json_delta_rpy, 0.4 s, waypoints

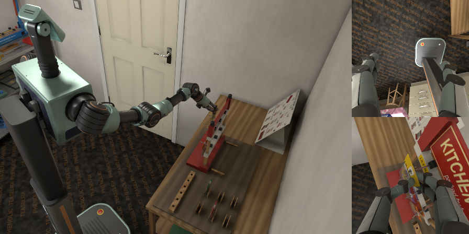R 800 -256 308, 57 -29 -77, -3 -94 34, 0, tips 0 1 141, 12 16 147, -12 16 147. L 243 256 185, 0 4 -100, -5 -100 -4, 126, tips 0 75 145, 12 -74 147, -12 -74 147. Base. Camera -250 -943 1329, 55 51 -66, 71 -70 5

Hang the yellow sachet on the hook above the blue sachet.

{"right": {"position": {"x": 3.6, "y": -10.7, "z": -2.6}, "rotation": {"roll": -2.0, "pitch": -0.2, "yaw": 0.5}, "thumb": {"thumb_x": 0.0, "thumb_y": 3.0, "thumb_z": -1.9}, "index": {"index_x": 0.0, "index_y": -4.3, "index_z": -1.2}, "middle": {"middle_x": 0.0, "middle_y": -3.1, "middle_z": -0.9}}, "left": {"position": {"x": 0.0, "y": 0.2, "z": -0.1}, "rotation": {"roll": 0.1, "pitch": 0.0, "yaw": 0.0}}, "base": {"forward": 0.2, "left": -0.1, "turn_left": 0.0}}
